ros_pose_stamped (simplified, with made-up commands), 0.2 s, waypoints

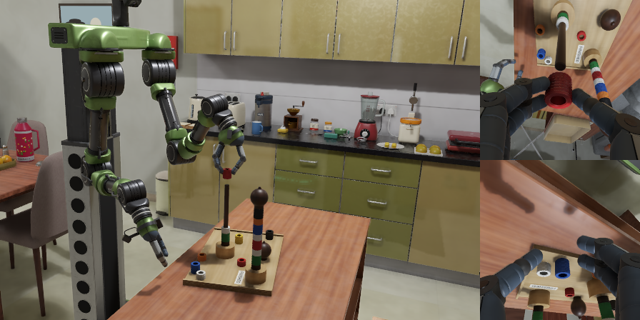R 370 -381 876, 34 20 -92, -52 85 0, 38, tips 0 -28 145, 12 27 147, -12 27 146. L 521 -174 1132, 4 -39 -92, 100 9 0, 23, tips 0 20 145, 12 -20 146, -12 -20 147. Camera 922 -1560 1547, -24 94 -25, 97 26 3
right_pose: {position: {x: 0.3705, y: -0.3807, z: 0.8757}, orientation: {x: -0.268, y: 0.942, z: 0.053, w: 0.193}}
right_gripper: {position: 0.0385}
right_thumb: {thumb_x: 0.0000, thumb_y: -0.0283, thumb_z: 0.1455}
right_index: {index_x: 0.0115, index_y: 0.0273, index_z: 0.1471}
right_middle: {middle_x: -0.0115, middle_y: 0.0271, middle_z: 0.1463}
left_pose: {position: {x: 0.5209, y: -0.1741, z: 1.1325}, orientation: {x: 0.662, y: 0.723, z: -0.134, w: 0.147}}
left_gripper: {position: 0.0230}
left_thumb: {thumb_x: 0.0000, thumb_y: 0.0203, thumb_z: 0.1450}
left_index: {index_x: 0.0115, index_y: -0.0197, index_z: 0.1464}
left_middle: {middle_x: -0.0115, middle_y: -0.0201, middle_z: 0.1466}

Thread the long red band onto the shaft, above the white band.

right_pose: {position: {x: 0.3706, y: -0.3808, z: 0.8757}, orientation: {x: -0.268, y: 0.942, z: 0.053, w: 0.193}}
right_gripper: {position: 0.0381}
right_thumb: {thumb_x: 0.0000, thumb_y: -0.0281, thumb_z: 0.1460}
right_index: {index_x: 0.0115, index_y: 0.0268, index_z: 0.1467}
right_middle: {middle_x: -0.0115, middle_y: 0.0269, middle_z: 0.1467}
left_pose: {position: {x: 0.5204, y: -0.1738, z: 1.1196}, orientation: {x: 0.662, y: 0.723, z: -0.134, w: 0.148}}
left_gripper: {position: 0.0083}
left_thumb: {thumb_x: 0.0000, thumb_y: 0.0138, thumb_z: 0.1430}
left_index: {index_x: 0.0115, index_y: -0.0136, index_z: 0.1446}
left_middle: {middle_x: -0.0115, middle_y: -0.0151, middle_z: 0.1452}
